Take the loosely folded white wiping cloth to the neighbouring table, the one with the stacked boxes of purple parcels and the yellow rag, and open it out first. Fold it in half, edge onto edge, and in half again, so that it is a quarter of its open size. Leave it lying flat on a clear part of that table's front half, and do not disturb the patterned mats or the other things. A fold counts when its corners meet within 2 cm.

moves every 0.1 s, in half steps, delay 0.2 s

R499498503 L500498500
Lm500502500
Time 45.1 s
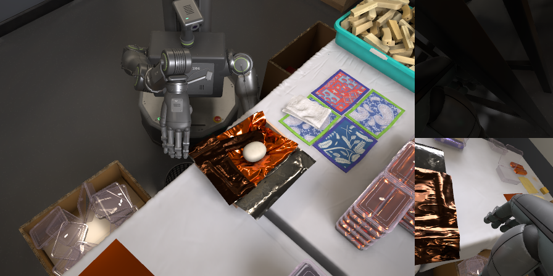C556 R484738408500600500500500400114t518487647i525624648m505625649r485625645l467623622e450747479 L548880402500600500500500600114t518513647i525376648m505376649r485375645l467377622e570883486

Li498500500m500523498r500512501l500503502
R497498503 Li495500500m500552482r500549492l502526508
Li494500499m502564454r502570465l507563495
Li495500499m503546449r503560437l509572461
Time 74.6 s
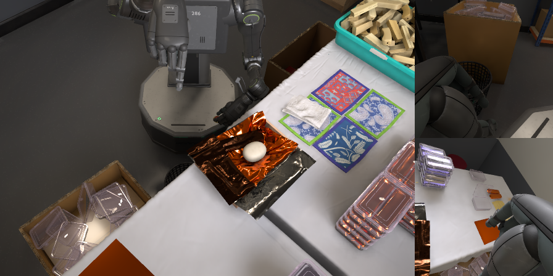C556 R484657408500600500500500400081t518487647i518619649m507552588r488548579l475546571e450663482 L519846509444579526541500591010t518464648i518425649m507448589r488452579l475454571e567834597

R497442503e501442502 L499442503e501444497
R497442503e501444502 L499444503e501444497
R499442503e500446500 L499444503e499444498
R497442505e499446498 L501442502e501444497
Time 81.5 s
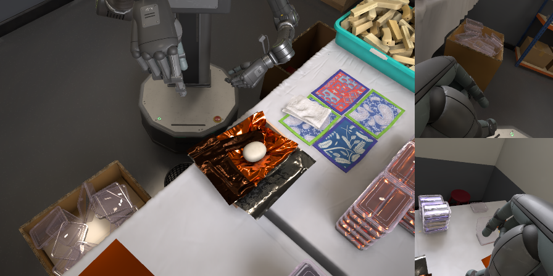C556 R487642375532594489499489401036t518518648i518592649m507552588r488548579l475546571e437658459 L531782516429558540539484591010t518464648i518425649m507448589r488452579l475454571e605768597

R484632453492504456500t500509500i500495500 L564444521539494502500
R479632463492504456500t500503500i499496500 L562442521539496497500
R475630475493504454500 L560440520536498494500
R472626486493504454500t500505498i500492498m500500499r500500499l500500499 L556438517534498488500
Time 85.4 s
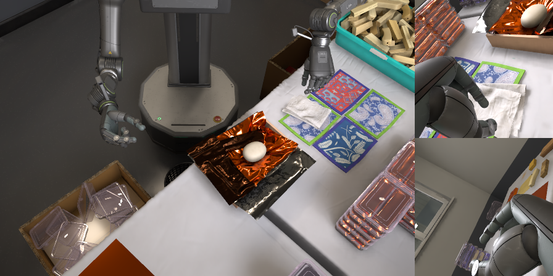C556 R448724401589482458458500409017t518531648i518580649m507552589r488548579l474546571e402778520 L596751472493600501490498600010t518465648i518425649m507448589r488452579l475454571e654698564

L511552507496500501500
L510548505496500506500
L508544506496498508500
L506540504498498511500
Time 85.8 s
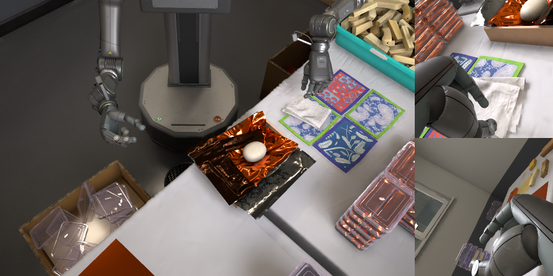C556 R448724401589483458458500409017t518531648i518580649m507552589r488548579l474546571e402778520 L598760473491600499491500600010t518465648i518425649m507448589r488452579l475454571e652708569

L503536503498498513500
L503524503
hold
L499502503499500503500
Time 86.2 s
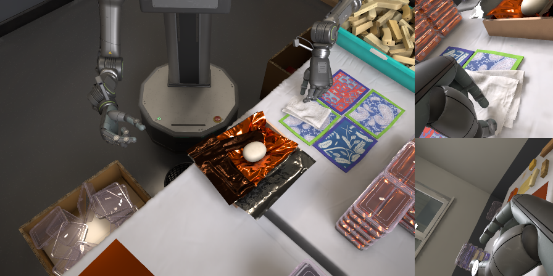C556 R448724401589482458458500409017t518531648i518580649m507552589r488548579l474546571e402778520 L599766473485599498490500599010t518465648i518425649m507448589r488452579l475454571e651711573

L499498503
hold
hold
hold
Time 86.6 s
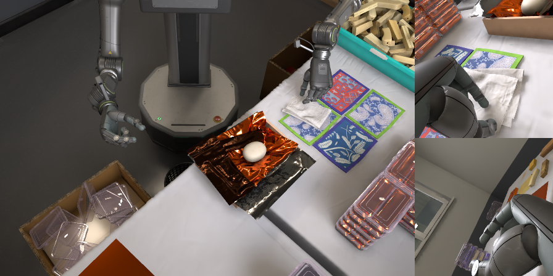C556 R448724401589482458458500409017t518531648i518580649m507552589r488548579l474546571e402778520 L599767473484599498490501599010t518465648i518425649m507448589r488452579l475454571e651712574

hold
L498500501
hold
L498502501
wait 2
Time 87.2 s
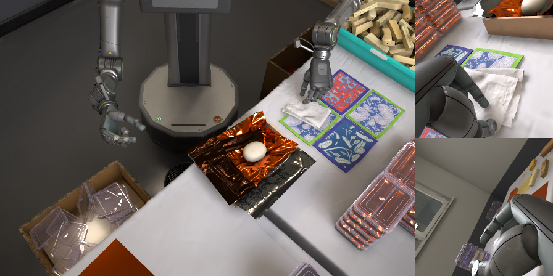C556 R448724401589482458458500409017t518531648i518580649m507552589r488548579l474546571e402778520 L599767473483599498490501599010t518465648i518425649m507448589r488452579l475454571e651712574

hold
L499500503t500496500i500502500
Lt500495500i500503500
Lt500495500
Lt500496500i500504500
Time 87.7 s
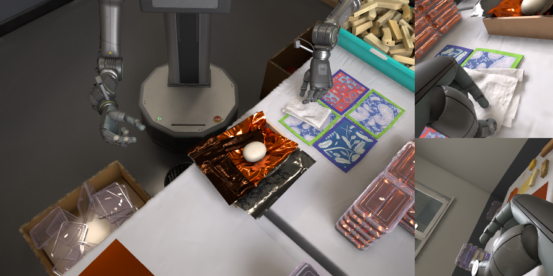C556 R448724401589482458458500409017t518531648i518580649m507552589r488548579l474546571e402778520 L599768473483599498490501599008t518463648i518426649m507448589r488452579l475454571e651713574

L497502503t500496500
Lt500496500i501505500
Lt500496500i501506500
L499500504t500496500i501504500
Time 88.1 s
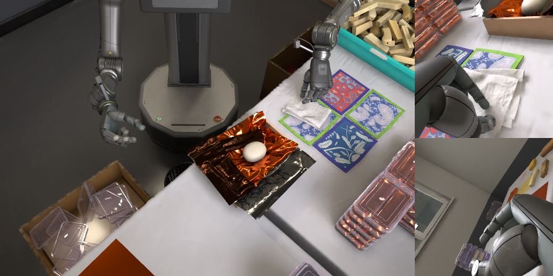C556 R448724401589482458458500409017t518531648i518580649m507552589r488548579l474546571e402778520 L599768473483599497490501599001t518457648i518428650m507448589r488452579l475454571e651713574

Lt500496500i500500499
Lt500496500
Lt500496500
Lt500496500
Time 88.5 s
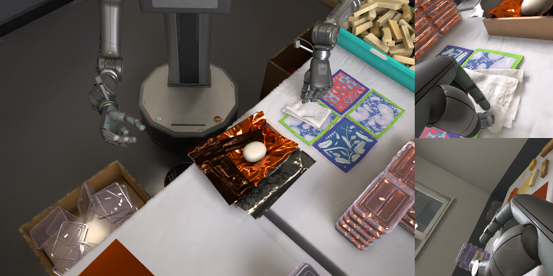C556 R448724401589482458458500409017t518531648i518580649m507552589r488548579l474546571e402778520 L599768473483599497490501599000t518453648i519429650m507448589r488452579l475454571e651713574

Lt500496500i500499500
L499502503i499500500
Lt500495498i500505499m500500498r500500499l500500499
L499500503t501491496i502511497m500500496r500500496l501500497
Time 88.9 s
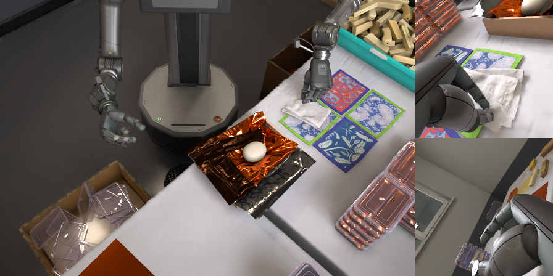C556 R448724401589482458458500409017t518531648i518580649m507552589r488548579l474546571e402778520 L599768473483599497490501599000t518448648i519428649m507448589r488452579l475454571e651713574

Lt501489495i502513496
Lm500500496r500500496l501499497
Li502512496m500500496r500500497l501499497
Lm500500496r500500497
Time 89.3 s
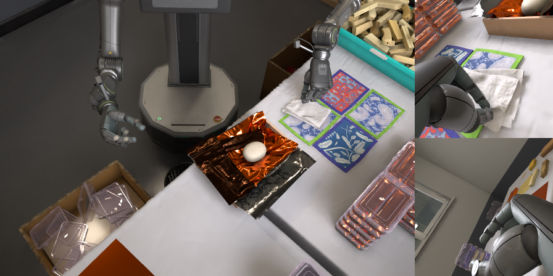C556 R448724401589482458458500409017t518531648i518580649m507552589r488548579l474546571e402778520 L599768473483599497490501599000t518447647i519430649m507448585r488452575l475453568e651713574

Lm500500496r500500497l500500497
Lm500500496r500499497l500500497
Lr500499497
Lm500500497r500499497l500499498
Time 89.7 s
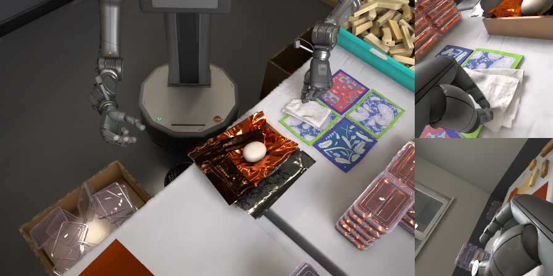C556 R448724401589482458458500409017t518531648i518580649m507552589r488548579l474546571e402778520 L599768473483599497490501599000t519447647i519430649m508447580r489452571l475453564e651713574

Lm500500497l500499498
L499496503m500499497r499499498
L497468503505496496500l500499499
L496436499511494494500r499498499
